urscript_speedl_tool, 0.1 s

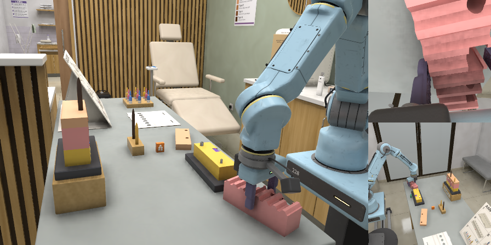R 148 325 517, 0 100 0, 78 0 62, 61. Camera 360, 1 30 96, 100 -3 0

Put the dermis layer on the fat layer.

speedl(in_tool([0.000, 0.000, 0.000, 0.00, 0.00, 0.00]), a=5)
rq_move(96)
